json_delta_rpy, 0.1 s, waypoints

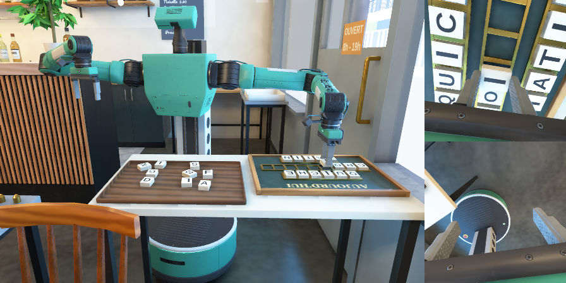R 387 -299 255, 0 0 -100, -18 -98 0, 110. L 362 680 52, 0 0 -100, -98 -22 0, 43. Base. Camera 1423 530 429, -92 -25 -30, -26 97 -1

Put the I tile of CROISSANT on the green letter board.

{"right": {"position": {"x": 0.3, "y": -1.1, "z": -0.4}, "rotation": {"roll": -0.2, "pitch": 0.3, "yaw": 0.4}}, "left": {"position": {"x": 0.0, "y": -0.4, "z": -11.3}, "rotation": {"roll": 0.0, "pitch": -0.1, "yaw": 0.1}, "grip": 0.32}}
